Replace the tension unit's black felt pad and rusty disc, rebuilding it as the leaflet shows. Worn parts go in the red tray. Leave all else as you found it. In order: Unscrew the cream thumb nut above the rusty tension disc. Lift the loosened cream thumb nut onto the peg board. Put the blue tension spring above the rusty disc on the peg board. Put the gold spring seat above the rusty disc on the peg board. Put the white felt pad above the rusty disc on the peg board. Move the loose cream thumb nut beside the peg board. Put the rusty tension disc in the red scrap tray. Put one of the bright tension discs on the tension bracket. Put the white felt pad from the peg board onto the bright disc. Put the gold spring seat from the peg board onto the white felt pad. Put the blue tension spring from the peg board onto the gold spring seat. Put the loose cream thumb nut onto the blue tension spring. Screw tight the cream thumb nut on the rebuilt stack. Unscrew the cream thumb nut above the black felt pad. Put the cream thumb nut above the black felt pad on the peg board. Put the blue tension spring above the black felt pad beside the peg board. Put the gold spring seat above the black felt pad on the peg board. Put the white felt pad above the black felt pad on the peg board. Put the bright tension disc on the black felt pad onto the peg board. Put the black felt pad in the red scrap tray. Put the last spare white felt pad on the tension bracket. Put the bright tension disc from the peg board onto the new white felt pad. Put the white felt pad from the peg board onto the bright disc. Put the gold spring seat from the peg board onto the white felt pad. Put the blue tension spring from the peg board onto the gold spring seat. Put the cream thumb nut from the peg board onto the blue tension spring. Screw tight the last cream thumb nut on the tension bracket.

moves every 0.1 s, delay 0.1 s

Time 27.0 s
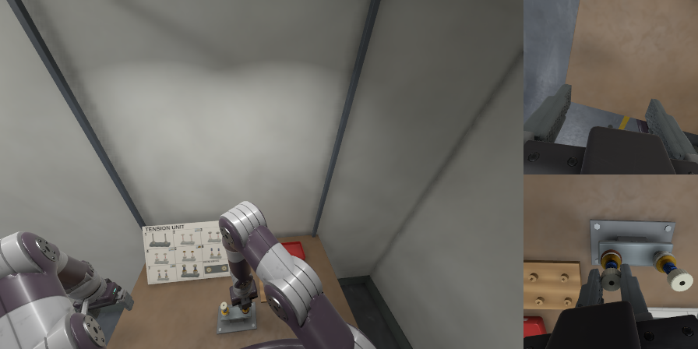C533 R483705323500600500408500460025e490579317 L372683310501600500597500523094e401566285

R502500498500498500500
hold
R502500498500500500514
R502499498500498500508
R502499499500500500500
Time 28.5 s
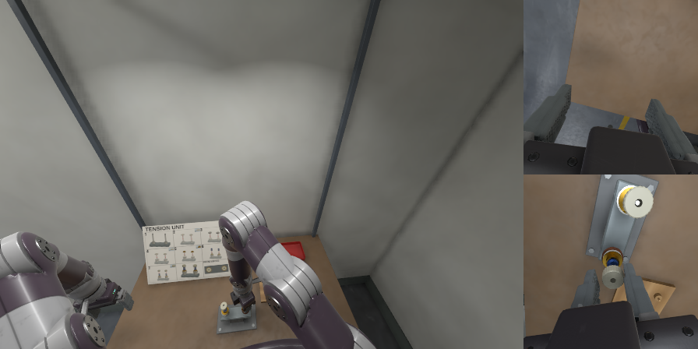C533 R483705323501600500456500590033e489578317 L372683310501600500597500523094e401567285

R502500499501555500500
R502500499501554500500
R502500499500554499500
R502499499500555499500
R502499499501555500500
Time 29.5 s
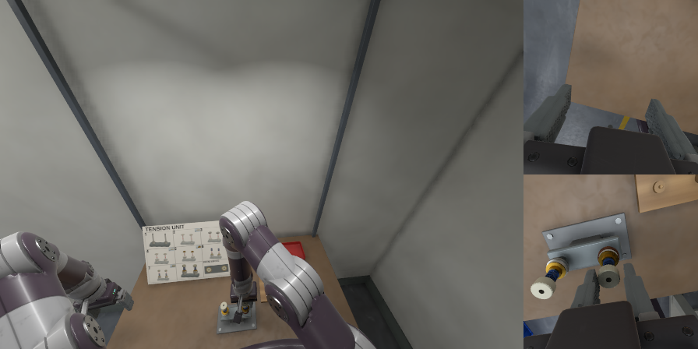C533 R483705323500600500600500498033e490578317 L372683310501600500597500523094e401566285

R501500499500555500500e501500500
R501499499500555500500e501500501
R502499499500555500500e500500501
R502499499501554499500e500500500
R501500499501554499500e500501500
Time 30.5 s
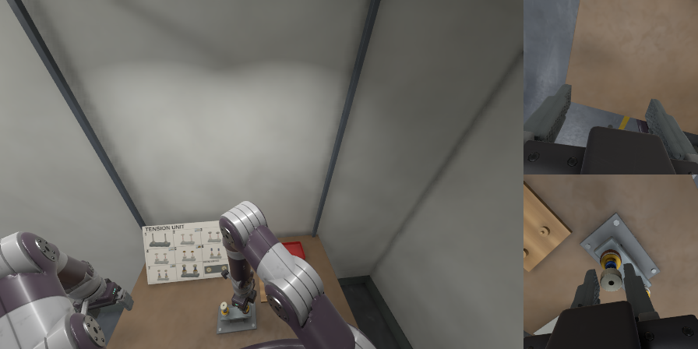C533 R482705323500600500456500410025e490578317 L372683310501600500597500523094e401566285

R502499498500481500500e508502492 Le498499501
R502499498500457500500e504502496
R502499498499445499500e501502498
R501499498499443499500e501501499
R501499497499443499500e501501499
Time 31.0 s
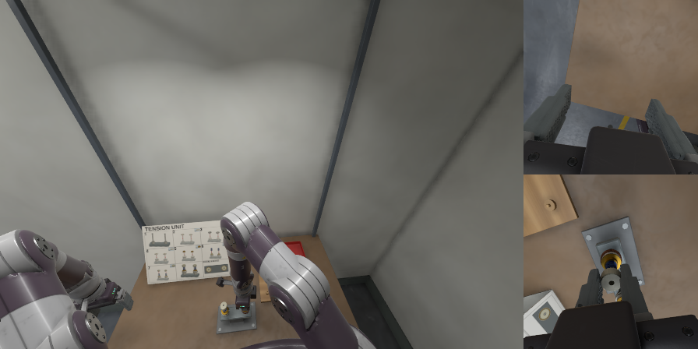C533 R482704323499600501509501400025e491578316 L372682310501600500597499523094e400566285

R501499497499442500500e497500503 Le502502499
R502499496498442500500e498500503
R502499496499443500500e499500502
R502500495499443500500e500500501
R503500495499442500500e501501500
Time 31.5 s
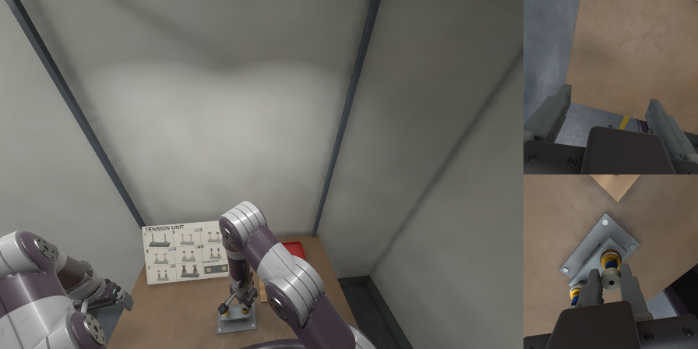C533 R482705324500600501590501456025e490578316 L372683310500600500597500523094e401566285

R503500495498442500500e501501500
R503500495498443500500
R504500495499443500500
R504500495499443500500
R505500495499443500500
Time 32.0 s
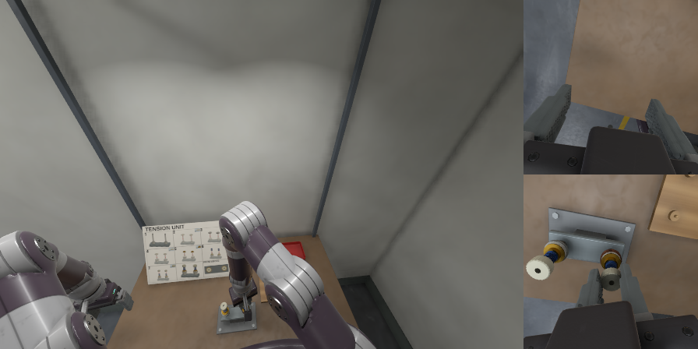C533 R482705324499600500584500555025e490578317 L372683310501600500597499523094e401566285

R505500495499443500500
R505500495499443500500
R505500495499443500500
R506500495499443500500
R506500496499443500500
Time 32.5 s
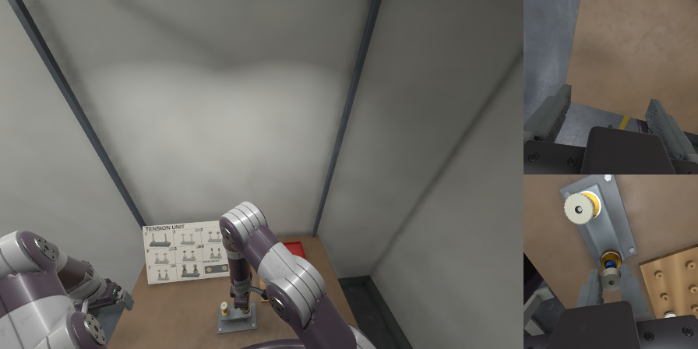C533 R482704323499600500497500600025e490578317 L373683310501600500597499523094e401566285

R506500496499443500500e498500504 Le500501500
R506500496499442500500e498500503
R506500497499442500500e498500503 Le500501500
R505500497499443500500e499501503 Le500501500
R505500497498443500500
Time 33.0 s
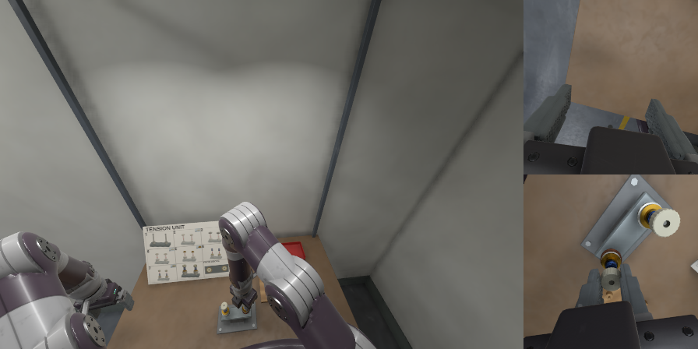C533 R483705323500600500412500548025e490579317 L373684311501600500597499523094e402567286

R505500498499443500500
R505500498499443500500
R504500498499447500500
R504500498499466500500
R503500498499486500500
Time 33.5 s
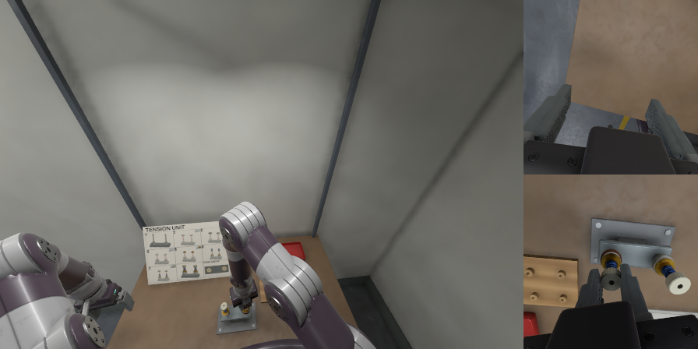C533 R483705323500600500410500456025e490579318 L372684310501600500597500523094e401567285

hold
hold
R503500497500497500514
R503499498500499500508
R502499499500520499500
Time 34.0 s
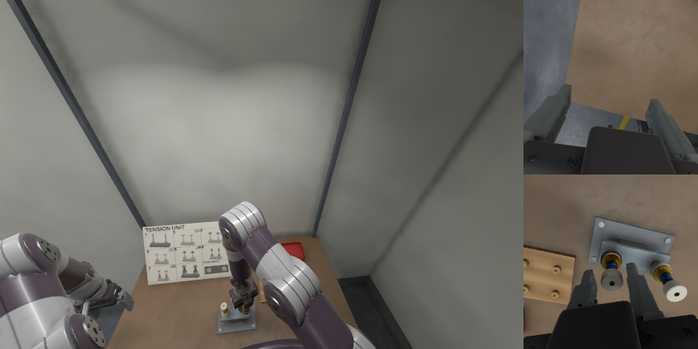C533 R483705323500600499414500449039e489579318 L372684310501600500597500523094e401567285

R502500499500542499500
R502500499501553499500
R502500499501555500500
R501499499501555500500
R502499499501554499500
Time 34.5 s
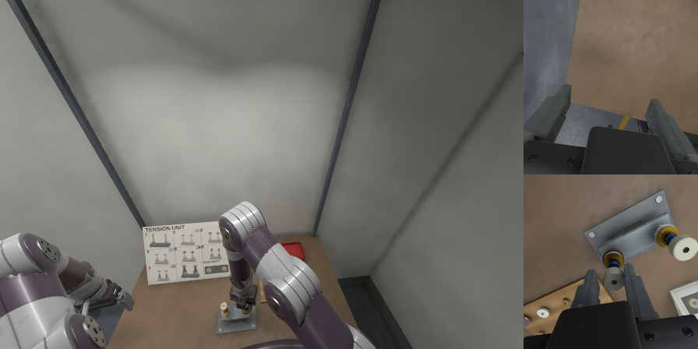C533 R483706323500600500404500528033e489579318 L372684310501600500597500523094e401567285

R502499499500554499500
R502500499500554499500
R502500499500555499500
R502499499501555500500
R502499499501554500500
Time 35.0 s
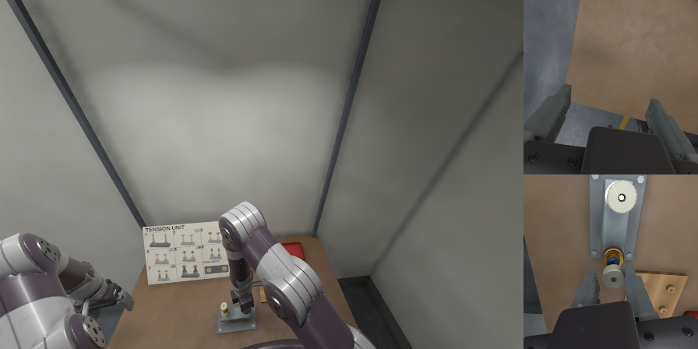C533 R483706323501600499474501597033e489579318 L372684310501600500597500523094e401567285

R502499499500554499500
R502500499500554499500
R502500499501554499500
R501500499501555499500
R502500499500555500500
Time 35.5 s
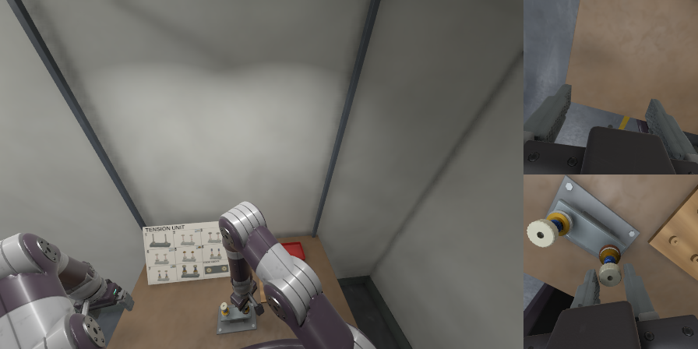C533 R483705323501600500568500573033e489579318 L372684310501600500597500523094e401567285

R502499499501554500500
R502499499501554500500
R502499499501554500500
R502499500501554500500
R502500499501554499500
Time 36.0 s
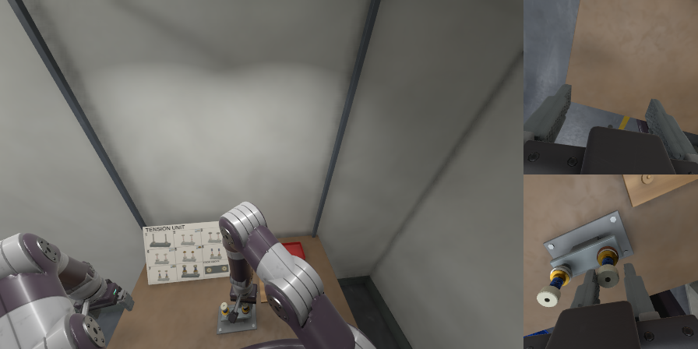C533 R483705323500600500598500480033e490579318 L372684311501600500597499523094e401567286

R503500499500555499500
R503500498500555499500
R503500498501551499483
R503500498501534499500
R504500495
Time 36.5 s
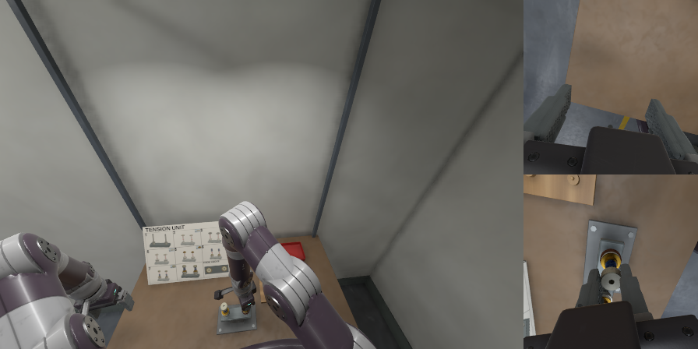C533 R483705323500600500539500408025e490579317 L372684310501600500597500523094e401567285

R504498495500496500500
R504497495499485501500
R504497495499480501500
R504496495499479501500
R503496495499478501500
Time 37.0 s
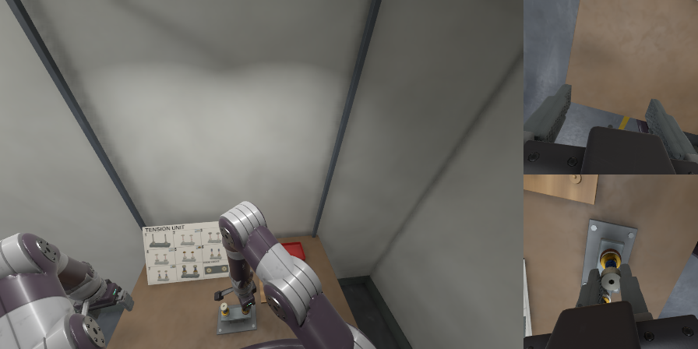C533 R482705323500600500551500414024e490579317 L372684310501600500597500523094e401567285

R503496495499478500500
R503496495499478500500
R503496495499470500500
R503496495499457501500
R503496495499447501500
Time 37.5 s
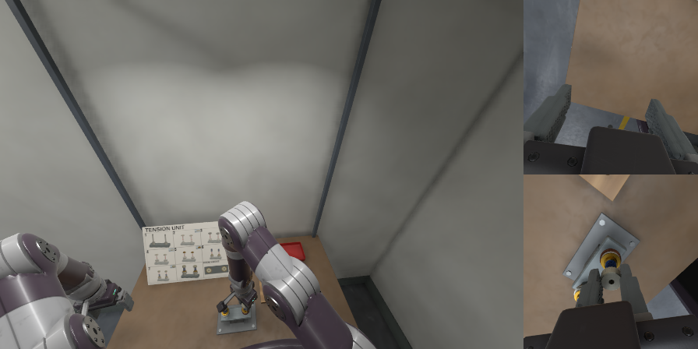C533 R482705323500600500584500446024e489579317 L372684310501600500597500523094e401567284

R503496494499445501500
R504496494499444500500
R504496494498444500500
R504496494498444500500
R505496494499445500500
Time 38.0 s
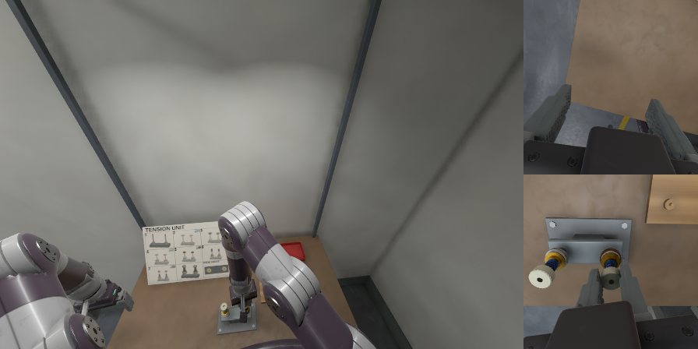C533 R482705323500600500592500540024e489579317 L372684310501600500597499523094e401567284

R505496494499445500500
R505496495499444500500
R506496495499444500500
R506496495499444500500
R506497496499445500500
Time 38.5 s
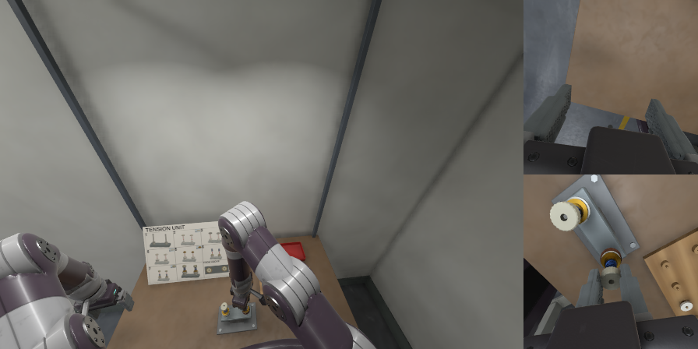C533 R482705323500600500516500599024e490579317 L373684310501600500597499523094e402567285

R506497496499445500500
R506497496499444500500
R506497497499444499500
R506497497499445499500
R506497497499445499500
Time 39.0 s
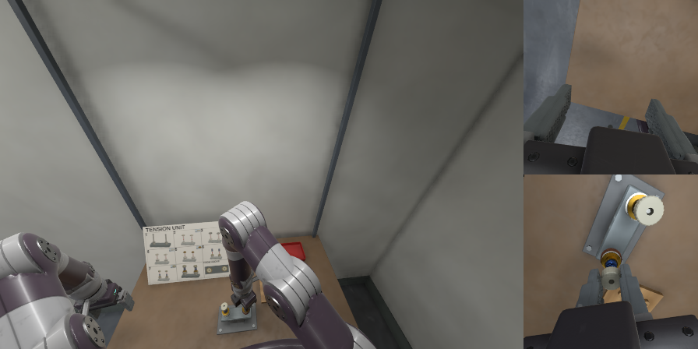C533 R483705323500600500426500568024e490579317 L373684310501600500597499523094e402567285

R505497498499458499500
R505497498500479499500
hold
hold
R505498498500491500500
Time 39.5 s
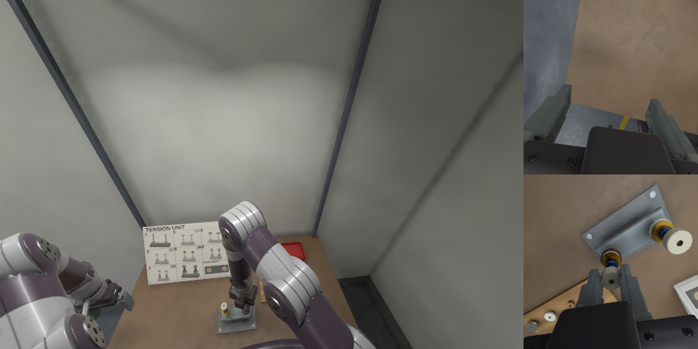C533 R483705323500600500404500527024e490579317 L373684310501600500597499523094e401567285

R505499498500481500500
R505499498499466500500
R505499497499453500500
R504499497499447500500
R504499497499446500500
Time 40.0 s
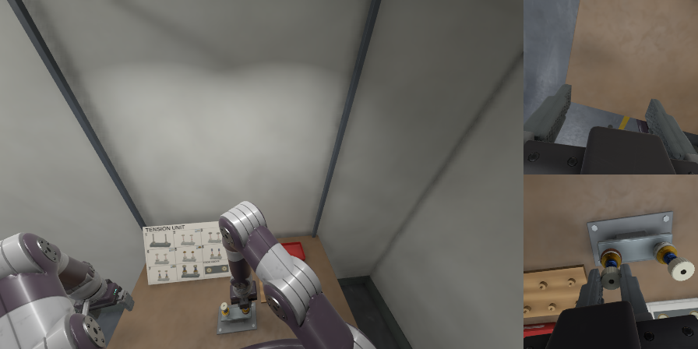C533 R483705323500600500403500474024e490579317 L373684310501600500597500523094e401567285

R504499497499445501500
R504499497499449501500
R503499497499469500500
R503499496499488500500
hold
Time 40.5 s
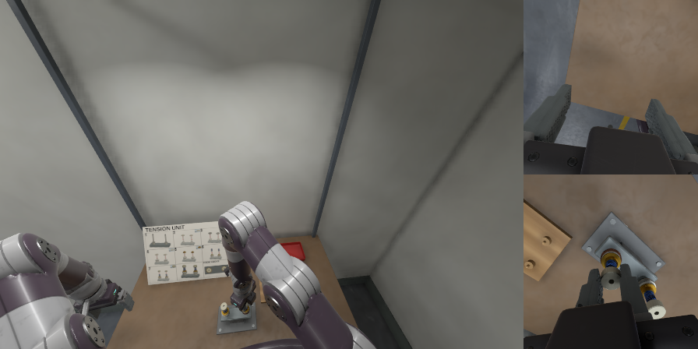C533 R483705323501600500449501414024e489579317 L372684310501600500597500523094e401567285

hold
R503499496499498500515
R503499496499499500509
R503499497500516500500
R502500499500535500500
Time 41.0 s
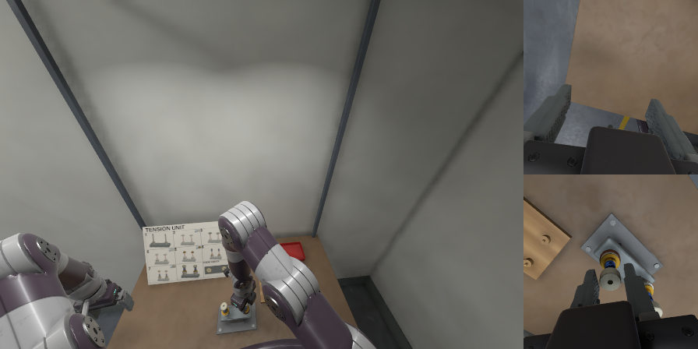C533 R483705323501600500448500414033e489578317 L372684310501600500597500523094e401567285

R502501499500546500500
R502500499501552500500
R502499499501554499500
R502499499501554499500
R501500499501554500500
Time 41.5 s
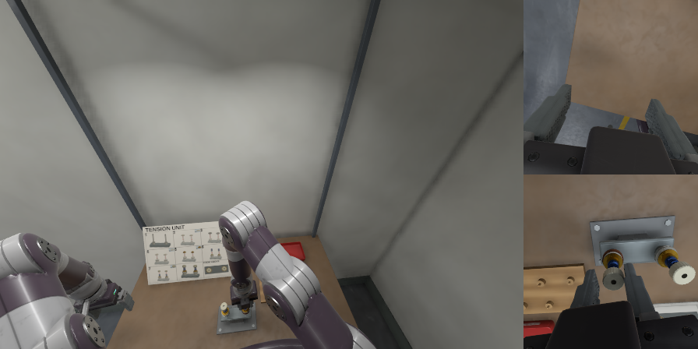C533 R483705323501600500401501488033e489579317 L372684310501600500597500523094e401567285

R501500499501555500500
R502500499501554499500
R502500499501554499500
R502499499501554500500
R502499499501554500500
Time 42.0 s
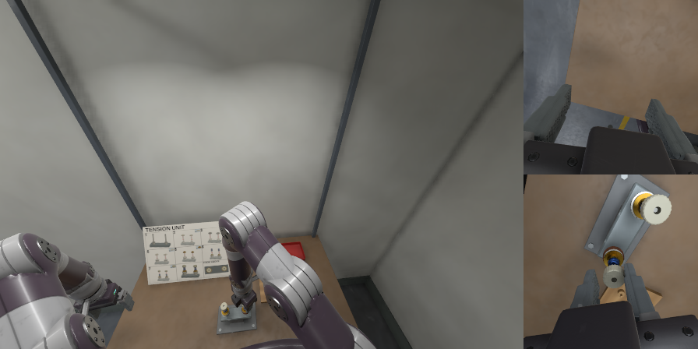C533 R483705323501600500438501578033e489579317 L372684310501600500597500523094e401567285

R502500499501554499500
R502500499500554499500
R501499499501554499500
R501499499501554500500
R501499499501554499500
